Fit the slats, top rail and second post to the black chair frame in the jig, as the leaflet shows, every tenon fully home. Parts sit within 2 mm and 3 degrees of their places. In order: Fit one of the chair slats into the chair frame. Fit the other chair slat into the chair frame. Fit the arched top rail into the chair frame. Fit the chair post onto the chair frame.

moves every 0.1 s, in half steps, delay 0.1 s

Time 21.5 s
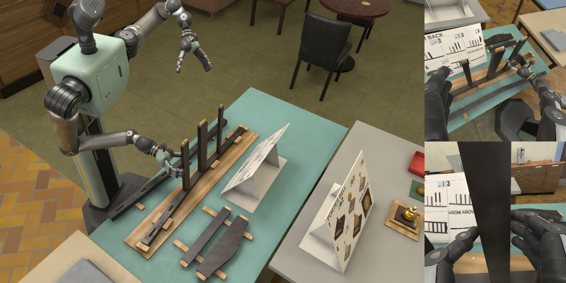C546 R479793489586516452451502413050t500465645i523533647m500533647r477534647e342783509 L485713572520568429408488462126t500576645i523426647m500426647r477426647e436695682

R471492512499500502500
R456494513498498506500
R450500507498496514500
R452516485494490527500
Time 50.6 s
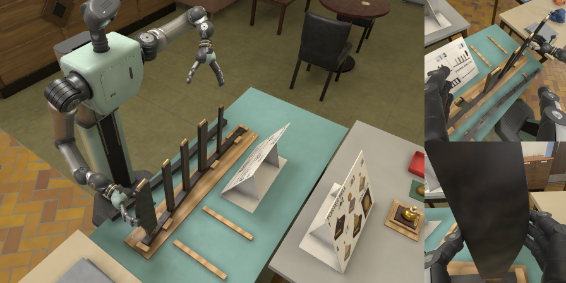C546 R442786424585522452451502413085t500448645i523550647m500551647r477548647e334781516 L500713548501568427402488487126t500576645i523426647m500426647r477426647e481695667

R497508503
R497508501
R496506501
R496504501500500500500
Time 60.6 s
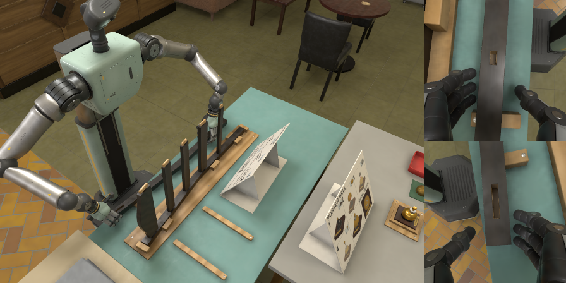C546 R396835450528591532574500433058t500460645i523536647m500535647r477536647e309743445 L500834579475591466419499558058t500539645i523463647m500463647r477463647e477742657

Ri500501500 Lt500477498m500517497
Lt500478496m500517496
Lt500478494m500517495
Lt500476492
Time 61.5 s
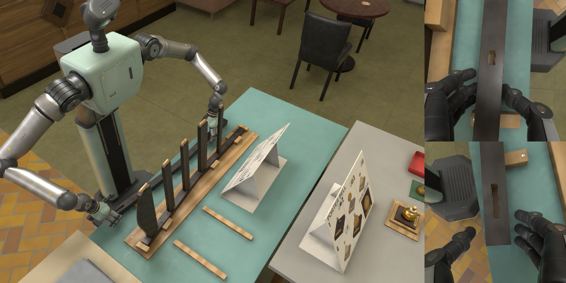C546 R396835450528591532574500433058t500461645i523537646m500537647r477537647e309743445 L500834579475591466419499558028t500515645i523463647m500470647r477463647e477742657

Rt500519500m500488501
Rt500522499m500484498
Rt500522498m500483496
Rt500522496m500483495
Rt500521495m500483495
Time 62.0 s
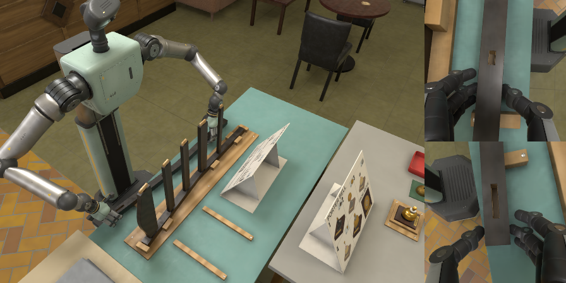C546 R396835450528591532574500433031t500477645i523537646m500526646r477537647e309743445 L500834579475591466419499558028t500515645i523463647m500470647r477463647e477742657

R500498500t500522494m500483495
Rt500523493
Rt500522492m500481494
Rm500478493
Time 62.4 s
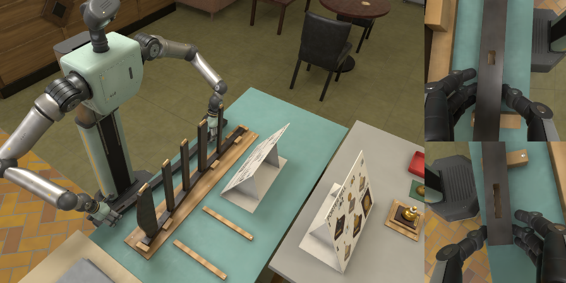C546 R396835450528591532574500433028t500484645i523537646m500529646r477537647e309743445 L500834579475591466419500558028t500515645i523463647m500469647r477463647e477742657

Rt500518493m500476493
hold
hold
R498486499503500499500 L499486502497498501500
R498472499506498495500 L499470502493498502500
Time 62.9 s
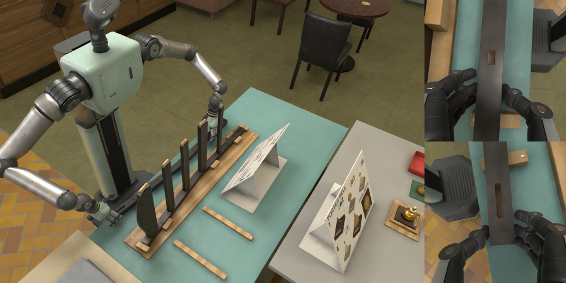C546 R396835450528591532574500433028t500486645i523537646m500532646r477537647e309743445 L500834579475591466419499558028t500515645i523463647m500469647r477463647e477742657

R498458499508496488500 L501456503486498504500
R497456501510498480500 L499452504480500504500
R495462503513500473500 L500456506472502504500
R496474501512498468500 L498464506468502503500
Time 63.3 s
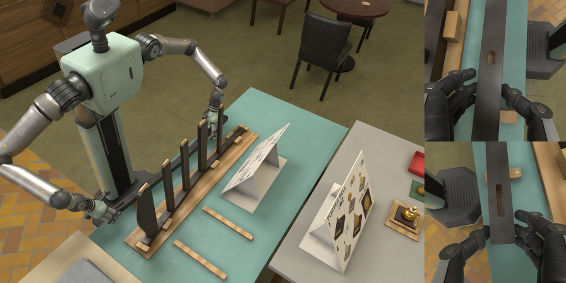C546 R396826449537585538575497434028t500486645i523537646m500532646r477537647e306739446 L500826579473585456418504557028t500515645i523463647m500469647r477463647e476735662

R496482499510498468500 L499474504468502501500
R499486497508498473500 L499480502473502500500
R498490499507496479500 L501484503477502501500
R498492499505498483500 L501488503483502501500
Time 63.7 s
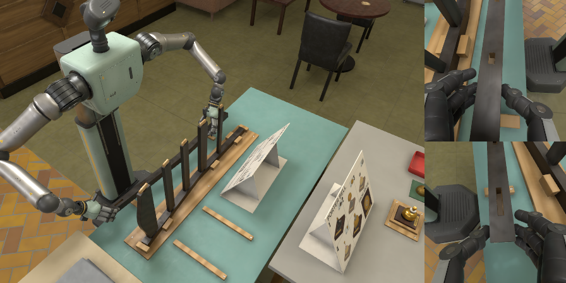C546 R396823449553572544574485435028t500486645i523537646m500532646r477537647e300739452 L500820579471573438419515557028t500515645i523463647m500469647r477463647e473729667

L499492502
hold
hold
hold
R508484494499498491500 L508478494493502496500
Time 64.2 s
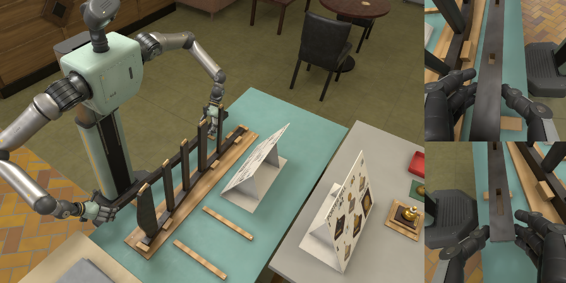C546 R396822449557568546574482435028t500486645i523537646m500532647r477537647e299739454 L501819580470570435419518556028t500515645i523463647m500469647r477463647e472729668

R519466485497498482500 L521458488488502490500
R532452479495496475500 L531440480484502484500
R536444473494496471500 L535432475481502481500
R536440471492496466500 L535428475477502478500
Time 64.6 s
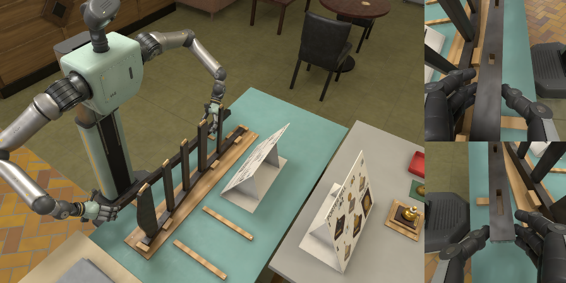C546 R400816446563563545572473436028t500486645i523537646m500532647r477537647e299739454 L505812577474567430421527555028t500515645i523463647m500469647r477463647e472725669

R532446477490496463500 L529432480476502476500
R527452481487496462500 L519436487475502471500
R519460487484496464500 L511446493475500471500
R513466492482496465500 L505452497476500469500
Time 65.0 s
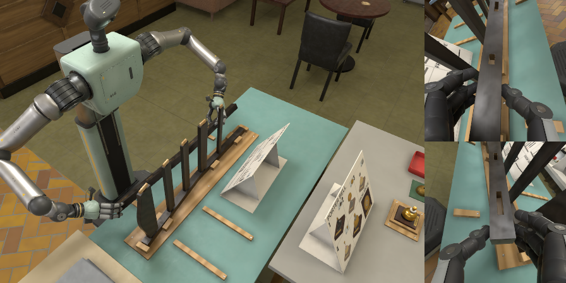C546 R407804441576548543564451441028t500486645i523537646m500532647r477537647e299741456 L512797572484558420429550550028t500515645i523463647m500469647r477463647e466725672

R511470493481496467500 L503456499478502470500
R508472494481496467500 L500462500478502470500
R508474494482496465500 L500462500477500468500
R508474496480498464500 L497464503477500468500
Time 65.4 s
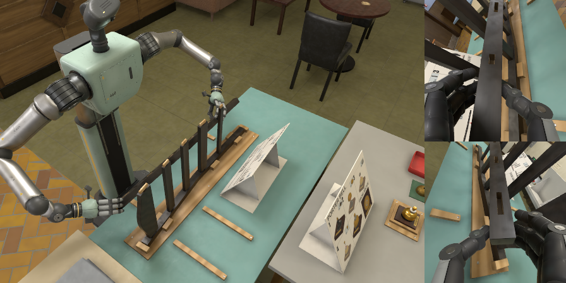C546 R410797439585533540551429452028t500486645i523537646m500532646r477537647e298744460 L513788571496546411443572540028t500515645i523463647m500469647r477463647e454731675

R506476495479498466500 L494466505478500470500
R506476495479498468500 L492470504478500470500
R506476495479498468500 L493468502479500468500
R505476497479496468500 L492470504479500468500
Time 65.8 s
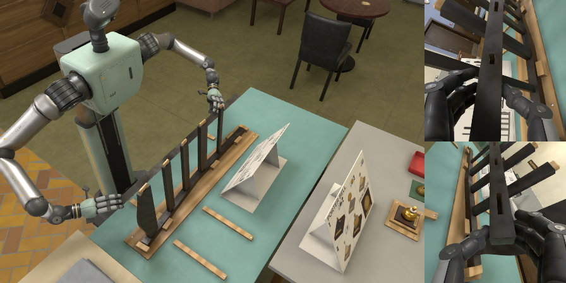C546 R412792437591517537531412465028t500486645i523537646m500532647r477537647e298746463 L513781572506530405463589526028t500515645i523463647m500469647r477463647e443736676

R505476497479496468500 L492472506478502470500
R505476497479498466500 L492474506477500468500
R505476497479498468500 L492474504479500468500
R505476497479498468500 L490476505479500468500e480512496
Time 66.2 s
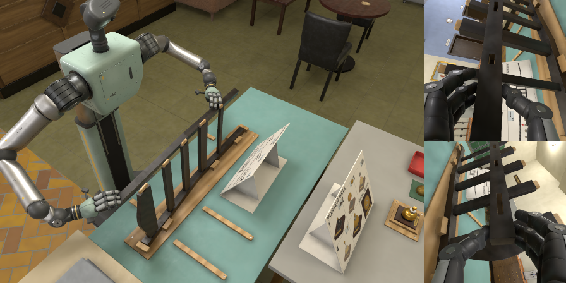C546 R414786437593501537509402480028t500486645i523537646m500532647r477537647e300748463 L512774573511512401485598510028t500515645i523463647m500469647r477463647e435740675

R506474495479498468500 L491476503479500468500
R506474495479498468500 L491476503478500470500
R506474495476496469500 L492474504478500470500
R508472496476496469500 L492476504479500468500
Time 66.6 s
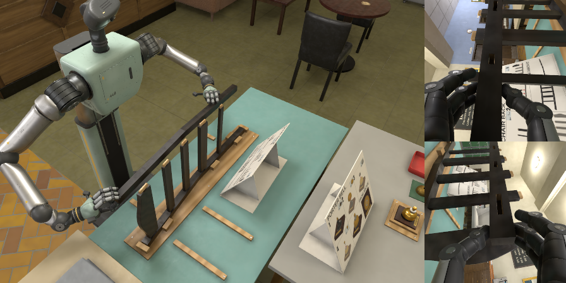C546 R415781436590485540485401497028t500486645i523537646m500532646r477537647e302750460 L510769574512493401508599494028t500515645i523463647m500470647r477463647e431744674

R508470496479498468500 L495476503479500468500
R508470496479498468500 L496476501479500468500
R508468496476498469500 L496476501479500468500
R508466494476496469500 L496474499478500470500
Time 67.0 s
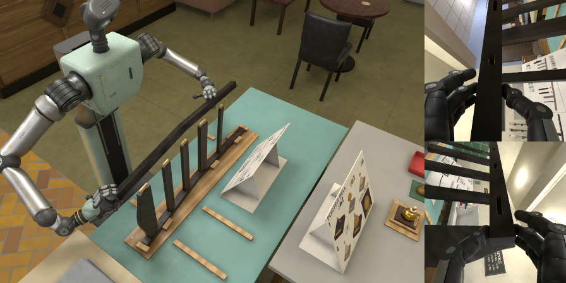C546 R417775434585471545462408513028t500486645i523537646m500532646r477537647e306750455 L509764574509474404532592478028t500515645i523463647m500470647r477463647e431748671

R510466495478496470500 L498474499478500470500
R513464493477498472500 L499474497479500468500
R513462493475498471500 L501472496479500468500
R511460493475496471500 L503472497478500470500
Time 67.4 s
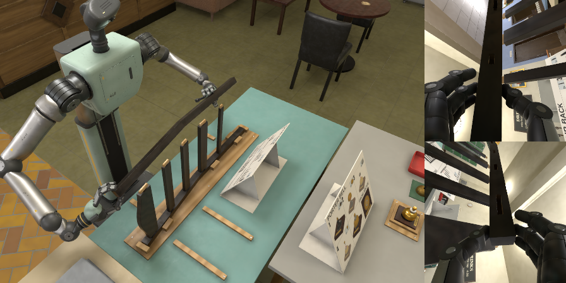C546 R419767433576462553443423527028t500486645i523537646m500532646r477537647e311748448 L509758575501457410552577463028t500515645i523463647m500470647r477463647e435752668

R513458492475496471500 L504470495478500470500
R516454490474496471500 L507468492480500469500
R516452488474496471500 L509466490480500469500
R521448486473496473500 L517462486480500469500
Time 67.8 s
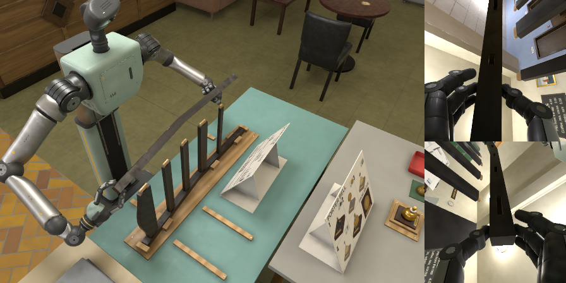C546 R422759431565457562427444538028t500486645i523537646m500532646r477537647e318745440 L510752574489444418567556452028t500515645i523463647m500470647r477463647e442756664

R527444481472498475500 L522458482480500469500
R534442477470498476500 L530456478480500469500
R537444476470498476500 L533458475482502469500
R538450472474498475500 L536464471484500470500
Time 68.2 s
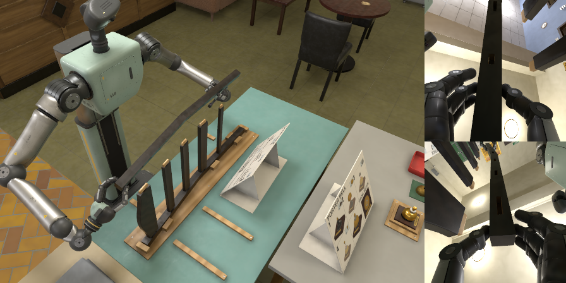C546 R427747427555459573416469545028t500486645i523537646m500532646r477537647e326739431 L515744571474436428578531445028t500515645i523463647m500469647r477463647e454759657

R541458471476500476500 L539470468486500472500
R541474471481502479500 L541484469489500476500
R540488473487500481500 L541496471490498478500
R532496479492500485500 L532502477492498485500
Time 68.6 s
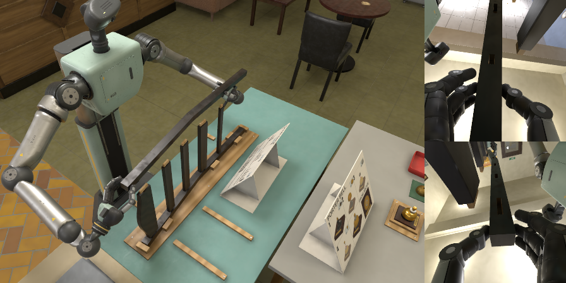C546 R436739420547463580413492548028t500486645i523537646m500532646r477537647e338734424 L523739564460435436581508442028t500515645i523463647m500469647r477463647e471758648

R524496484495502490500 L522500482495500490500
R510496495497502495500 L509498490
L498496499501498498500
hold
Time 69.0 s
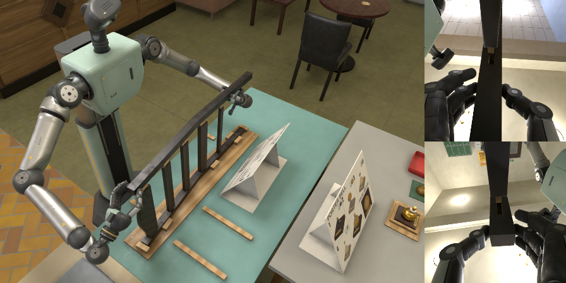C546 R442739416544462582412502548028t500486645i523537646m500532646r477537647e346735422 L529740560454435439581498442028t500515645i523463647m500469647r477463647e479756641

hold
R499498502
R500502500 L499502497
R500506500 L498504499
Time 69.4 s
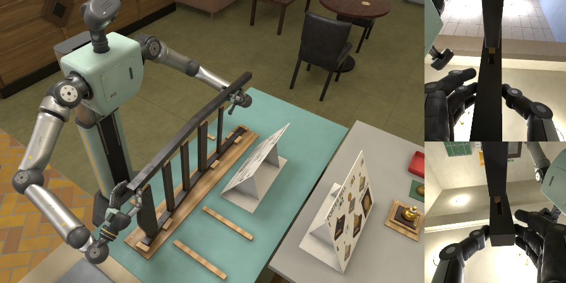C546 R442739417544462581412502548028t500486645i523537646m500532646r477537647e346735422 L529740561455436438582498442028t500515645i523463647m500469647r477463647e479756642

R500508500 L497506501
R499508502 L496506501
R499508502 L496506499502498501500
R499506502 L498504499
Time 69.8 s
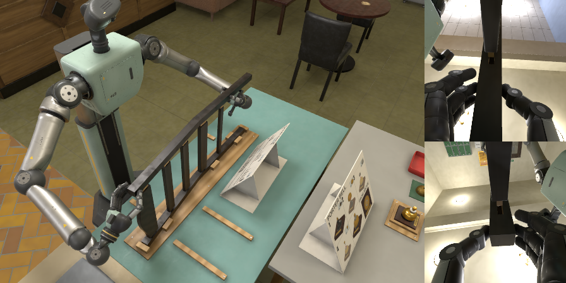C546 R442741416544462581412502548028t500486645i523537646m500532646r477537647e348735422 L529742560455436438582498442028t500515645i523463647m500469647r477463647e479757641

R499506502499500502500 L497504501
R497506501 L496504501
R497506503500500500500 L496506501
R497508503 L497508501
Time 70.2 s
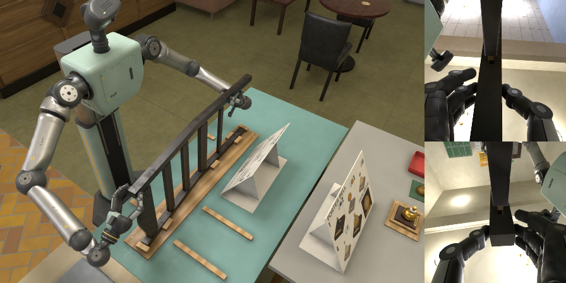C546 R443743416544463581412501548028t500486645i523537646m500532646r477537647e348736422 L529743560455436438582498443028t500515645i523463647m500469647r477463647e479757641

R499508504 L497506501
R499508502 L496508499
R497508501 L496508499
R499510504 L497508501
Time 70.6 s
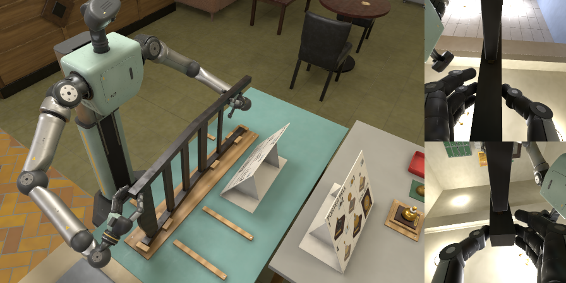C546 R443745416544462581412501548028t500486645i523537646m500532646r477537647e349737422 L529746560455436438582498443028t500515645i523463647m500469647r477463647e480757640

R499508504 L497508501
R499508504 L497508501
R497508503 L497506501
R497508501 L497506501
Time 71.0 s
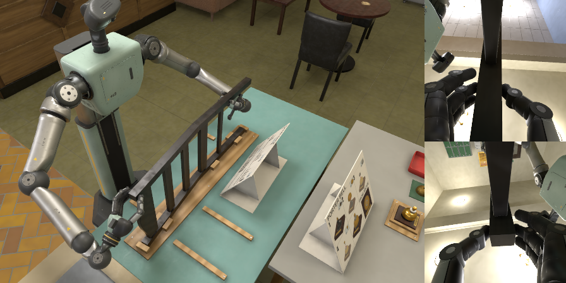C546 R443748416544462581412501548028t500486645i523537646m500532646r477537647e350737422 L529748560455436438582498443028t500515645i523463647m500469647r477463647e480757639

R499506502 L496508501
R499510502 L498510499
R499498502 L500496500
hold
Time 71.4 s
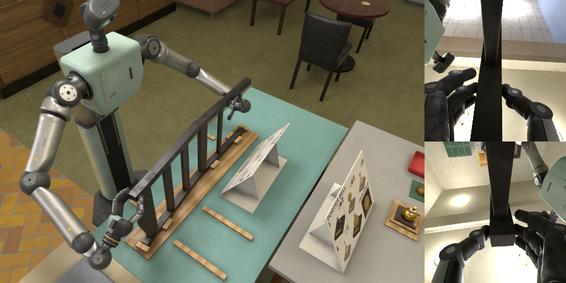C546 R442749416544462582412502548028t500486645i523537646m500532647r477537647e351738422 L529749560455436438582498443028t500515645i523463647m500470647r477463647e480757639

hold
hold
hold
hold
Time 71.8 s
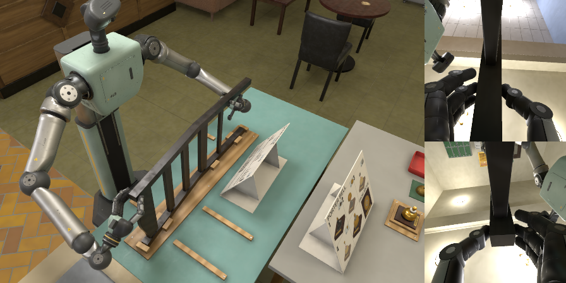C546 R443749416544462581412501548028t500486645i523537646m500532646r477537647e351738422 L529749560455436438582499443028t500515645i523463647m500469647r477463647e480757639

Rt500509497m500487497 L497500501500500500500t500491497m500513497
R497500501t500501500m500499500 Lt500501500m500501500
Rt500499500i500501500m500501500r500501500 L497500501m500499500r500499500
Lt500501500i500499500
Rt500499500i500502500r500502500 Li500498500m500499500r500498500
Rt500499500i500502500m500501500r500502500 Lt500501500i500497500r500498500
Rt500495499i500506500m500504500r500506500 Lt500505499i500494500m500496500r500494500
Rt500487499i500509500m500509500r500509500 L497500501t500513499i500492500m500492500r500492500
R491500495t500481499i500511500m500511500r500511500 L501508504503500497500t500519499i500489500m500490500r500489500
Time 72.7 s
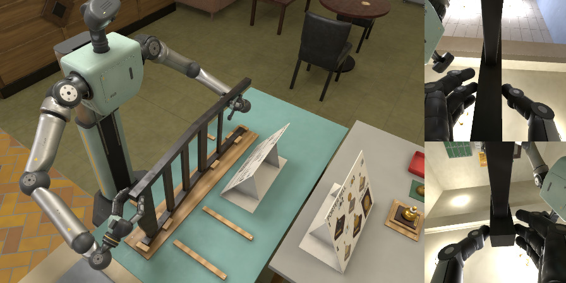C546 R443749416544462581412501548034t500483646i523539646m500535647r477539647e351738422 L529749560455436438582499443034t500518646i523461647m500467647r477461647e480757639

R484504484t500479499i500511500m500510500r500510500 L503520509508500494500t500520500i500490500m500491500r500490500
R475508473t500484500i500506500m500505500 L506534514513500492500i500494500m500495500r500494500
R466512468500502500500i500502500m500501500r500502500 L506548521516498490500i500498500m500499500r500498500
R450514478500514500500t500495500i500499500m500499500r500499500 L497552535516490488500i500501500r500501500
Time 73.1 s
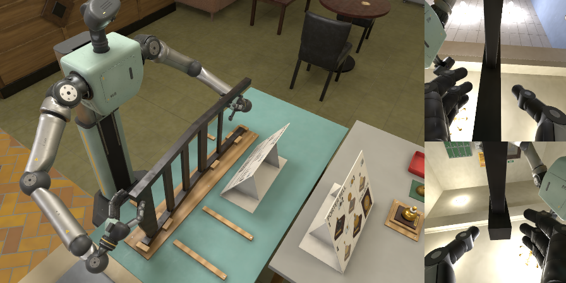C546 R440750412544463581412501548064t500464645i523551647m500546647r477551647e351738422 L530754562453441434582499443062t500537645i523450647m500457647r477450647e483755640

R437514493500524500500i500498500m500498500r500498500 L483552547516480488500i500502500m500502500r500502500
R436506509501526498500i500497500m500497500r500497500 L467536551511474493500i500503500m500503500r500503500
R443504520501526498500i500497500m500497500r500497500e414496528 L461524551505472497500i500503500m500503500r500503500
R455504524500526500500i500497500m500497500r500497500e421496532 L465516546503472499500i500503500m500503500r500503500
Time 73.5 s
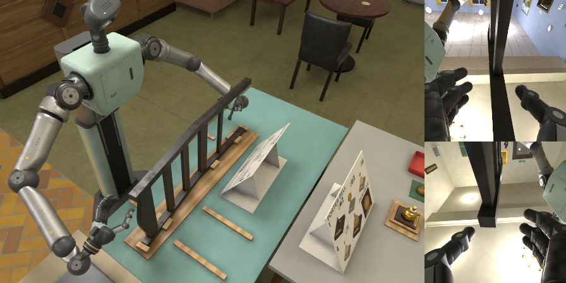C546 R428753410556462574420501561067t500460645i523550647m500544647r477550647e337738425 L527765570459452423589499454065t500540645i523451647m500458647r477451647e478751649

R461504524500524500500i500497500m500497500r500497500e427506538 L468512540500474500500i500503500r500503500
R462504522500522500500i500497500m500497500r500497500 L470510537500476500500i500504500r500503500
R464504520500520500500i500497500m500497500r500497500 L471508533500478500500r500503500
R470500516498516499500i500496500r500497500 L475504526498482499500i500504500r500504500
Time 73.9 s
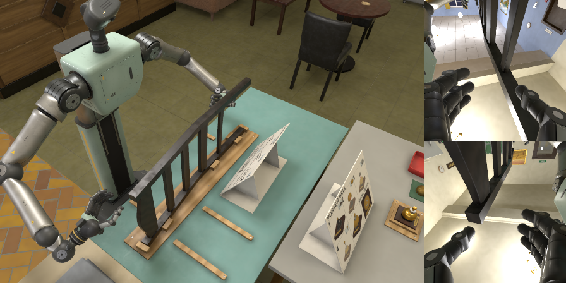C546 R419755414569462562433501575064t500459645i523547647m500541647r477546647e320739434 L520768578475453415596499472063t500541645i523454647m500460647r477454647e463750660

R480500510500510500500r500496500 L481504519498488499500i500503500
R490500505500506500500i500496500 L490502512500494500500i500503500r500504500
R495500503i500497500r500496500 Li500503500r500503500
Ri500497500r500497500 L499498502i500503500r500503500
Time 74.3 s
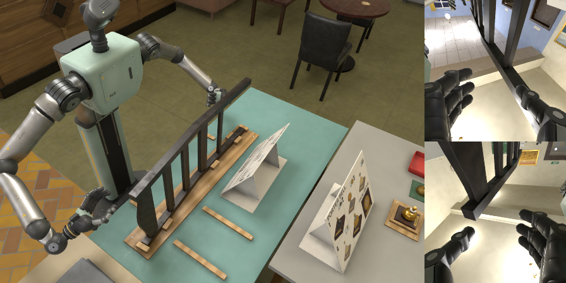C546 R415755416575463555441501581062t500459645i523543647m500540647r477543647e313740440 L517769582484453413598498482063t500541645i523458647m500460647r477458647e455750664

Ri500497500r500497500
hold
hold
hold
hold
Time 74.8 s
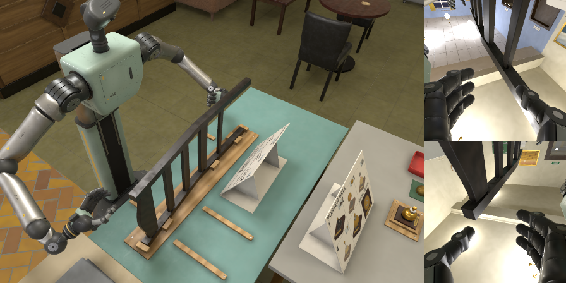C546 R415755416575463555441501581062t500459645i523540647m500539647r477539647e313740440 L517769583484453413598499482063t500541645i523461647m500460647r477461647e455750664

R497498503
hold
hold
hold
hold
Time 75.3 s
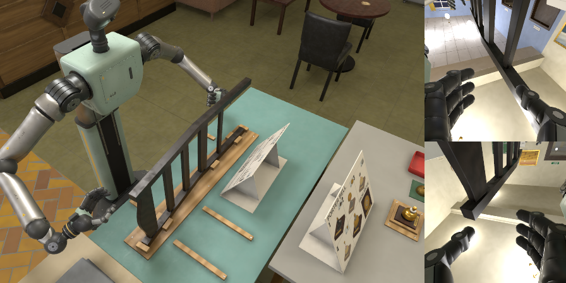C546 R414755416575463555441501581062t500459645i523540647m500539647r477539647e312740441 L517769583484453413598499482063t500541645i523461647m500460647r477461647e455750664

hold
hold
hold
hold
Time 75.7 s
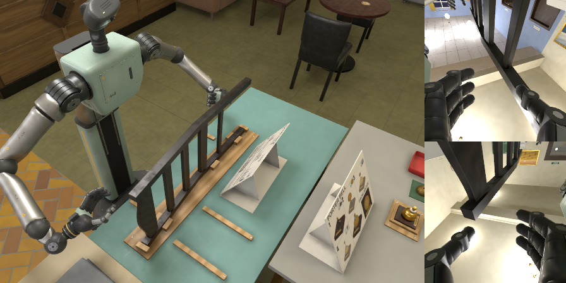C546 R414755416575463555441501581062t500459645i523540647m500539647r477539647e313740441 L517769583484453413598499482063t500541645i523461647m500460647r477461647e455750664

hold
hold
hold
hold
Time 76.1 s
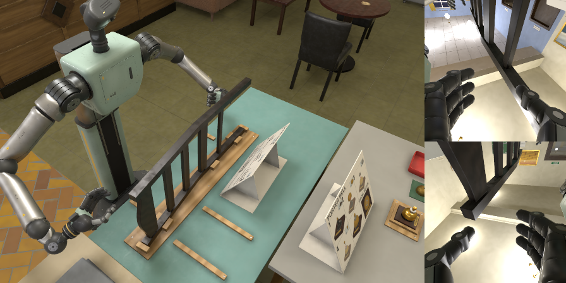C546 R414755416575463555441501581062t500459645i523540647m500539647r477539647e313740441 L517769583484453413598499482063t500541645i523461647m500460647r477461647e455750664

done
